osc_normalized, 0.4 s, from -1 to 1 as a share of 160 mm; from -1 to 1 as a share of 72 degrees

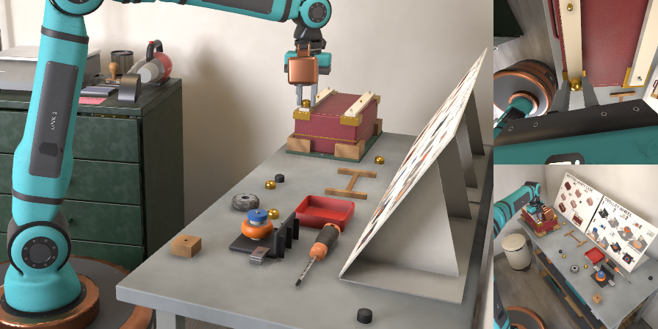R 358 603 934, 0 0 -100, 84 54 0, 23. Camera 1403 -650 1329, -67 67 -33, 70 71 1

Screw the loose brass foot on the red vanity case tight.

[-0.001, 0.000, 0.000, 0.004, -0.004, -0.243, 1.00]
